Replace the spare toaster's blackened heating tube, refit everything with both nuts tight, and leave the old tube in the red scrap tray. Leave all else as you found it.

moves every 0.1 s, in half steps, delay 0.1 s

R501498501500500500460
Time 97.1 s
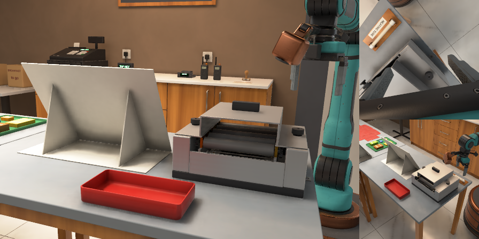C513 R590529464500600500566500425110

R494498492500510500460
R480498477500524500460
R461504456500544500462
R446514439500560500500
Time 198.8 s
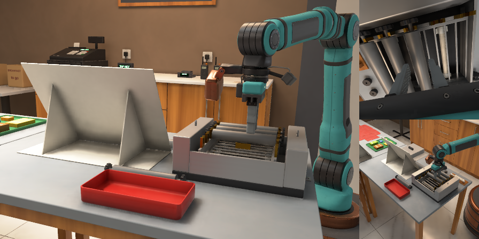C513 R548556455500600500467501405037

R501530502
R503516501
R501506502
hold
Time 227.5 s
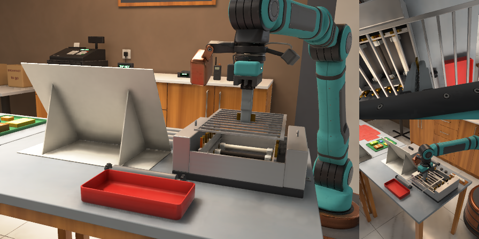C513 R536541420500600501467501406004

R477526379
R480552395
R486586431
R493610468
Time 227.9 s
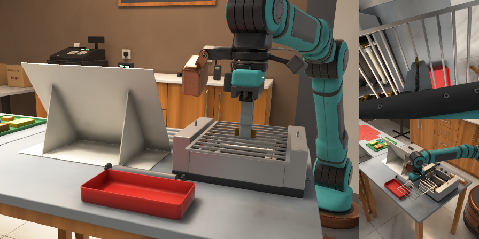C513 R532546398500600501467501406004

R499624496
R501626504
R501614504
R499594504
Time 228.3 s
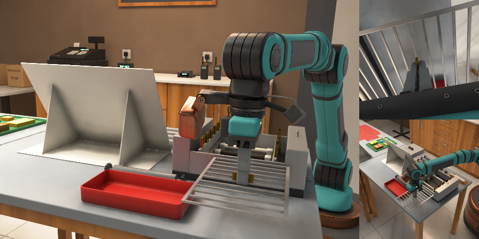C513 R531567394501600500467500406004

R499560504
R499534504
R501512502
hold
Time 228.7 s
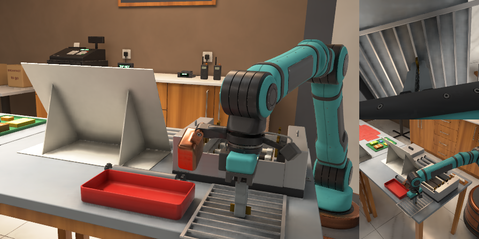C513 R531581394500600500467500406004

hold
R501500502500500500513
hold
hold
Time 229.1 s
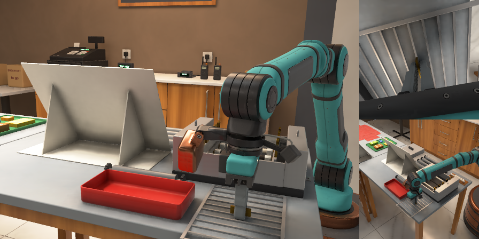C513 R531582394500600500467500406007

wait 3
R501470504
R501442508500500500513
R507410525
R511402549
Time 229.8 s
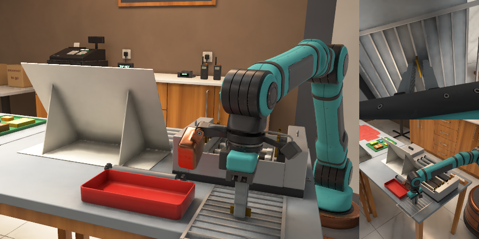C513 R531578394500600500467500406025

R519412578
R525430601
R530452615
R532466620
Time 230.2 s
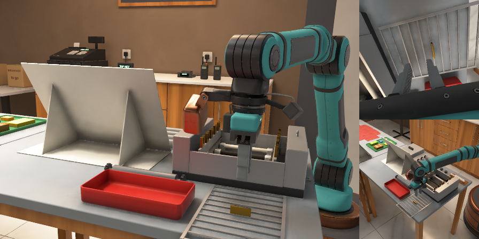C513 R534563405500600500467500406030

R533476624
R531484625
R533486626
R531490625
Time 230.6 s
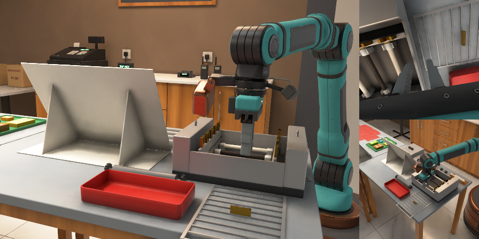C513 R540559427500600500467500406030

R533492624
R531498618
R523512591
R516526558
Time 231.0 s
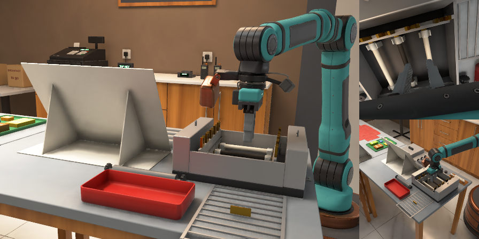C513 R545558448500600500467500406030

R507526525
hold
hold
hold
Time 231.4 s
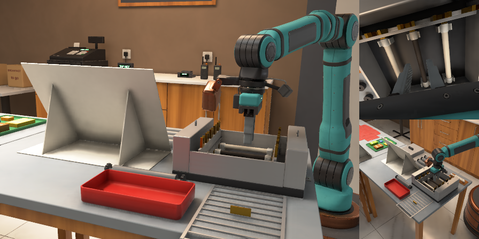C513 R547562456500600500467500406030

hold
hold
R501514502500498500500
R501532502
R501546502
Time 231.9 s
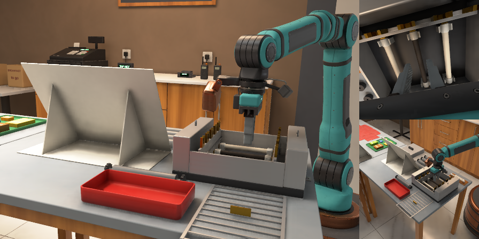C513 R547563456500600500468500405030

R500548500
R501540502
R503530501
R503516501
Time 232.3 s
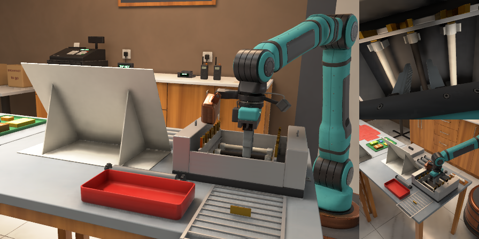C513 R547572456500600500468501405030

hold
hold
R501498502498500501494
hold
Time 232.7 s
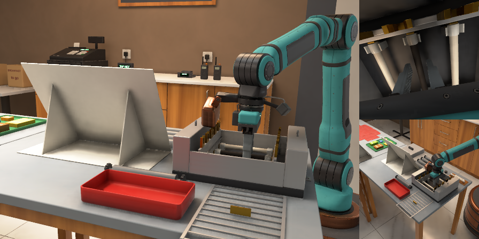C513 R547573456500600500468500405030

R501498502500500500494
hold
R501498502500500500494
hold
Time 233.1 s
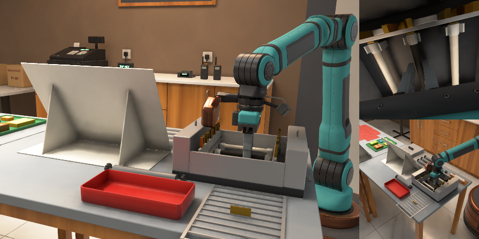C513 R547573456500600500468500405012

R501496502500500500496
hold
R503496501500500500496
R503498501
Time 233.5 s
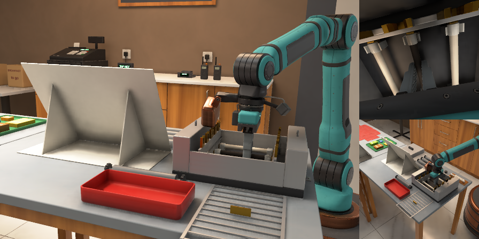C513 R547573456500600500468500405012

hold
hold
R501484502
R501466502
R500436500
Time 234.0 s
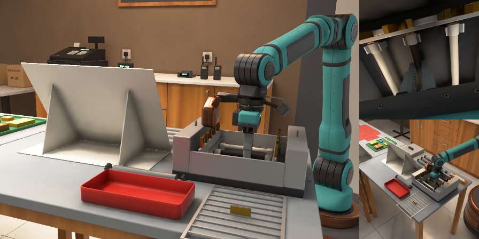C513 R547573456500600500468500405012

R497414499
R491394492
R480386486
R459398467
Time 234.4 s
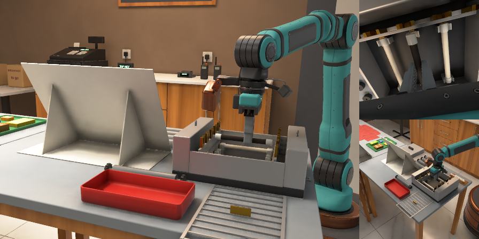C513 R546562456500600500468500405012

R437422452
R417462436
R408492428
R403514425
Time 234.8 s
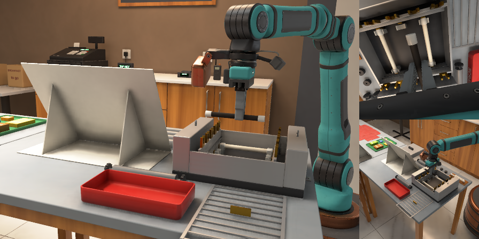C513 R539545449500600500468500405012

R402520423
R402522423
R402522423
R403522425
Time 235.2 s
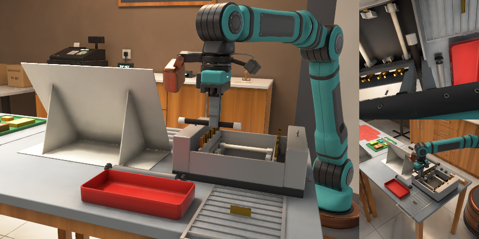C513 R519548434500600500468500405012

R403522425
R403524425
R405528427
R414544432
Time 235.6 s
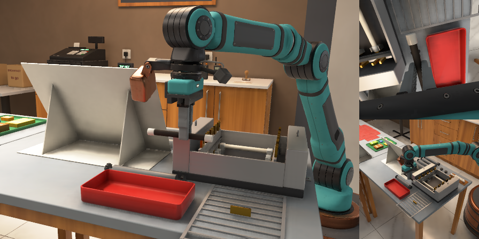C513 R504551422500600500468500405012

R426562443
R451572462
R474566479
R494540494
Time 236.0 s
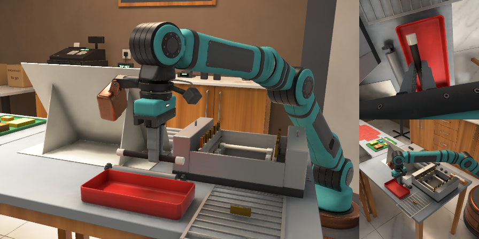C513 R487562409500600500468500405012

hold
R500502500
hold
hold
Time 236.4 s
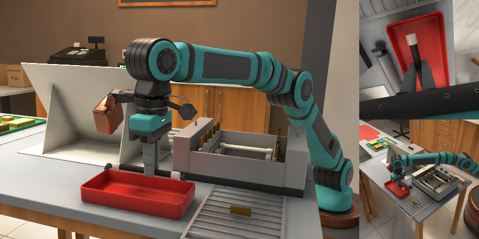C513 R486568408500600500468500405012

R504520505500502500500
R507542508
R506560506
R503558503
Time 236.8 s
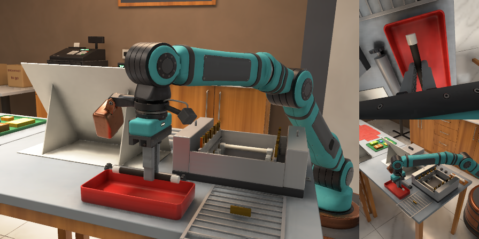C513 R487571409500600500467500406012

R503542501
R503526503
hold
hold
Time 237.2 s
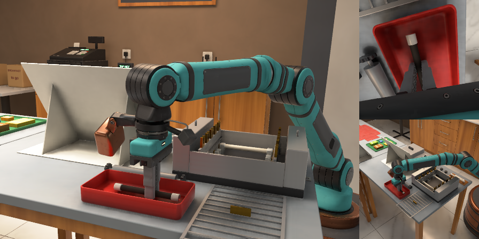C513 R487580409500600500467500406012

R501498502
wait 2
R501496502500502500510
R503496501500502500508
hold
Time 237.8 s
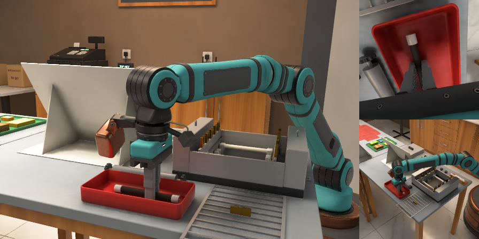C513 R487581409500600500467500406013

hold
hold
hold
R501470502
R501440502
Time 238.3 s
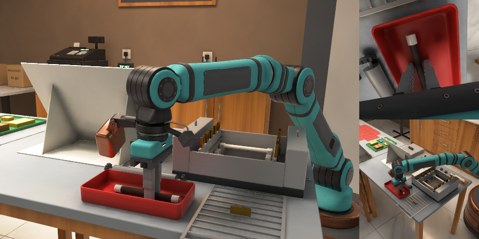C513 R487581409500600500466500406020

R508404505
R519390512500500500510
R542392527
R565406545
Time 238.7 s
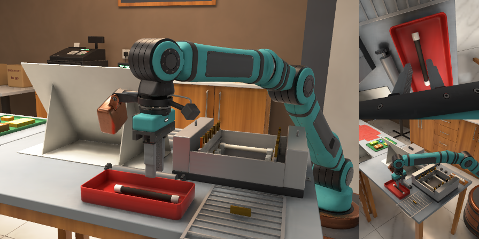C513 R489565410500600500466500406030

R585428559500498500500
R598448567
R603468569
R606482571
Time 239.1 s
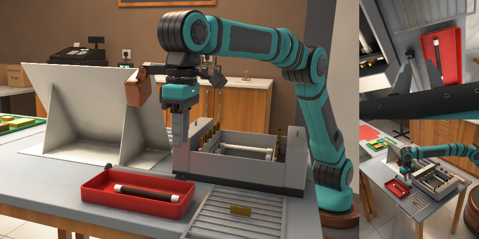C513 R501554419500600500467500406030

R606488573
R605492575
R604494578
R603496581
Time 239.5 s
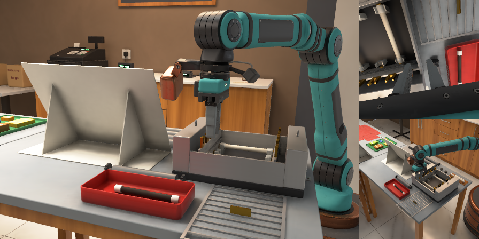C513 R522552433500600500467500406030

R601496583
R598494586
R595494588
R591496591
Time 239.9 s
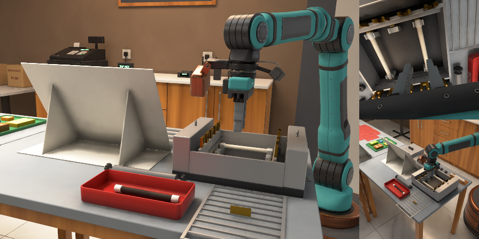C513 R540551448500600500467500406030

R590496593
R587496597
R584494600
R580496601
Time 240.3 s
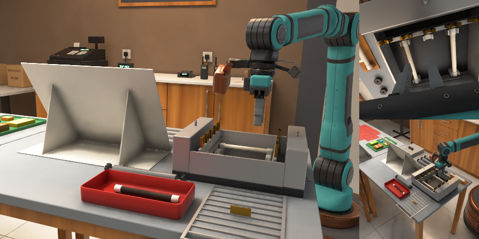C513 R556551464500600500467500406030

R578498602
R578502602500498500500
R578510602
R575518601
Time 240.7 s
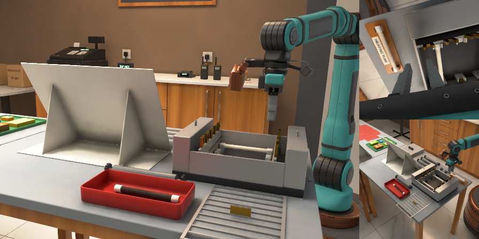C513 R570551482500600500467500405030

R570538594
R561556580
R542568553
R522566526
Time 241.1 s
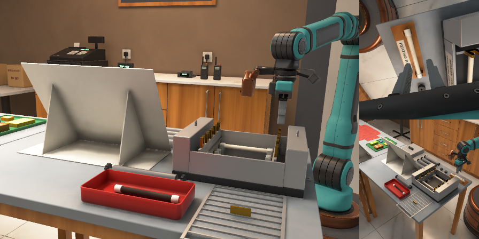C513 R582559498500600499468499405030

R505544509
hold
hold
hold
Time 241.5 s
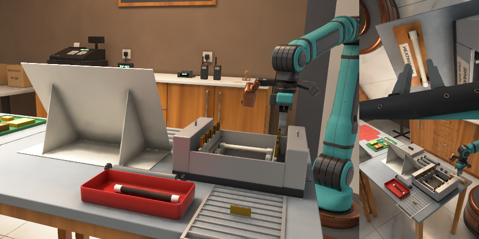C513 R583567500500600500468500405030

R503498501
hold
hold
hold
R502498499
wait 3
R503516501
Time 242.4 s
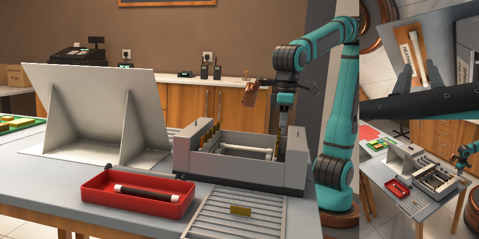C513 R583567500500600500468500405030

R503532501
R503546501
R501546502
R501540502
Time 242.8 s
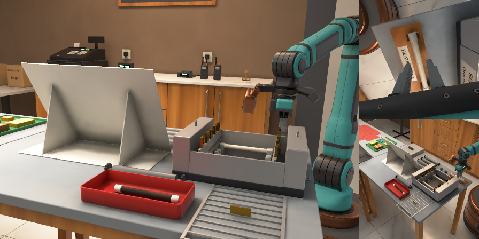C513 R583572500500600500468500405030

R501530502
R503516501
hold
hold
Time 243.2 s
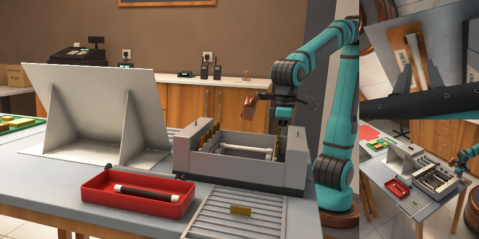C513 R583578500500600500468500405030

R501498502500500500494
hold
R501498502500500500494
hold
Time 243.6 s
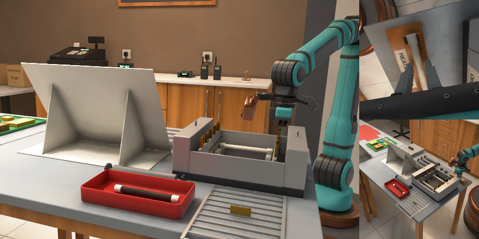C513 R583578500500600500468500405018

R503498501500500500494
hold
R503498501500500500496
hold
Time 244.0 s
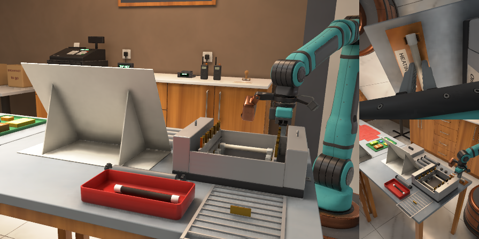C513 R583578500500600500468500405012

R501498502500500500496
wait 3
R503478501
R500454500
R493422492
R485404480
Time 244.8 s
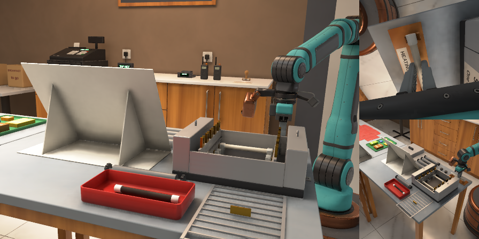C513 R583573500500600500468500405012

R469400460
R456406445
R442422429
R434436419
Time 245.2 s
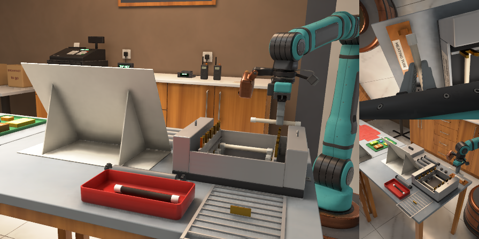C513 R577556493500600500468500405012

R428450413
R427458411
R424470408
R424480408
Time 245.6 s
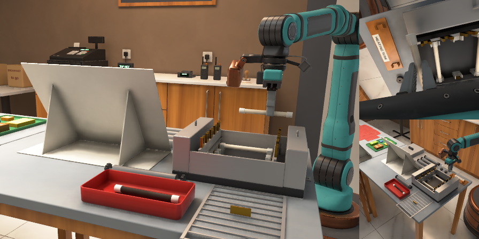C513 R565547477500600501468501405012

R424502408
R428524413
R442558429
R460582450
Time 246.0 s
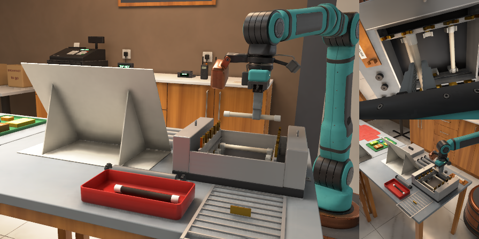C513 R551549461501600501468501405012

R478588474
R492574490
R500544500
hold
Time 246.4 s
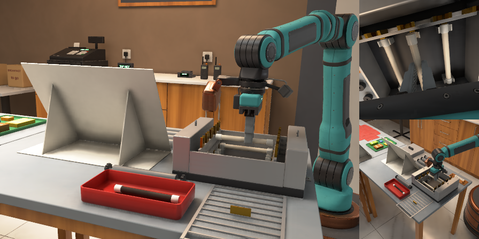C513 R547563456500600500468500405012

R501502502
R501498502
hold
R501500502
R501508502502500506500
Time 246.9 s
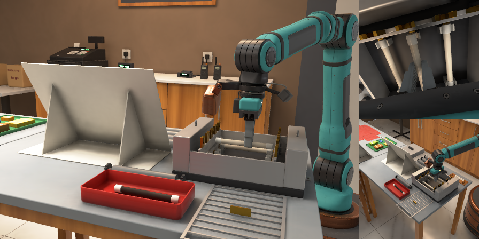C513 R547565456500600500468500405012

R498516501503500509500
R498520501
R499520503
R501516502
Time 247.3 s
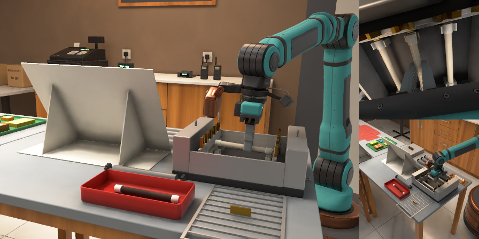C513 R547568456496600502468500405012

R501512502
R503506501
R504504501
R504504501
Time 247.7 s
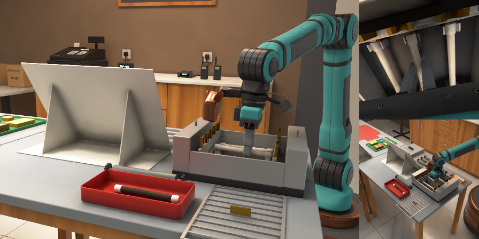C513 R547571456496600502468500405012

R503506501
R503508501499502498500
R501510502499502496500
R501508502498500494500
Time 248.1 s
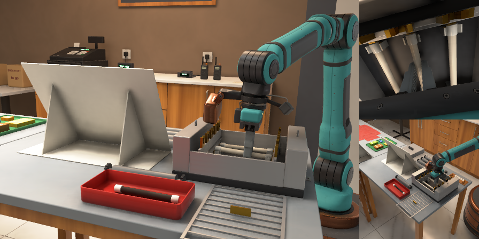C513 R547572456497600501467500406012

R501508502497500492500
hold
hold
hold
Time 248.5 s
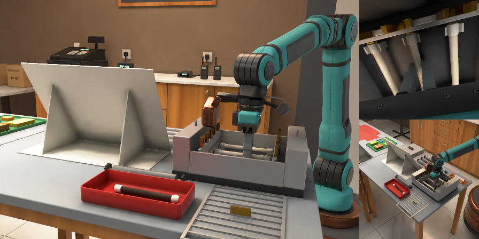C513 R547573456500600500467500406012

R502498499500500500518
hold
hold
R501498502
hold
